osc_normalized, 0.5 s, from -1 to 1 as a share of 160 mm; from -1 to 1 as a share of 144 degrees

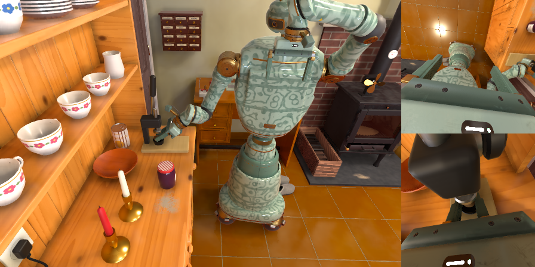R 342 -537 57, 14 -79 -60, -99 -17 0, 28. L 411 -31 418, 0 0 -100, 0 -100 0, 110. Camera 1191 -199 705, -81 -13 -58, -16 99 1

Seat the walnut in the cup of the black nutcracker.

[0.002, -0.002, -0.002, 0.000, 0.000, 0.000, 0.23, 0.000, 0.001, 0.000, 0.000, 0.000, 0.000, -1.00]
